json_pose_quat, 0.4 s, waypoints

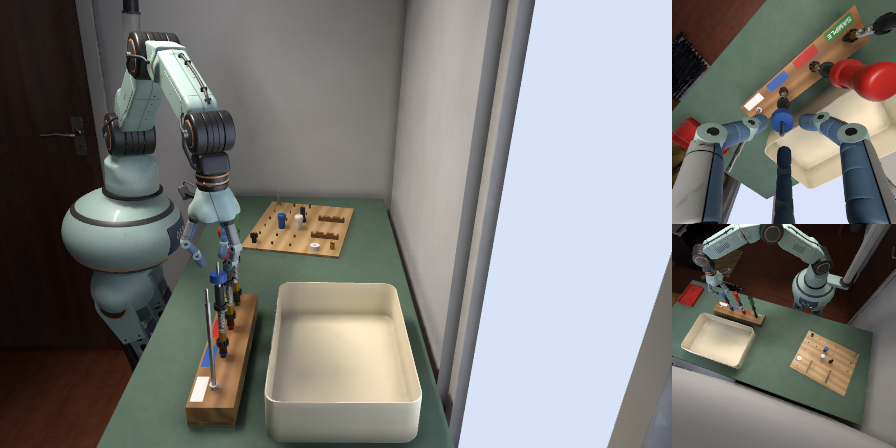R 327 -531 286, 0 -1 -100, 94 35 -1, 42, tips 0 -29 146, 25 14 146, -25 15 146. Base. Camera 527 -1444 776, 3 91 -41, 100 -2 3
{"arm": {"position": [0.327, -0.531, 0.286], "rotation": [0.000, -0.571, -0.821, 0.004], "gripper": 0.042, "thumb": [0.000, -0.029, 0.146], "index": [0.025, 0.014, 0.146], "middle": [-0.025, 0.015, 0.146]}, "base": [0.000, 0.000, 0.000]}

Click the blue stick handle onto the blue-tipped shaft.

{"arm": {"position": [0.332, -0.441, 0.353], "rotation": [-0.003, -0.586, -0.810, 0.006], "middle": [-0.026, 0.015, 0.146]}}
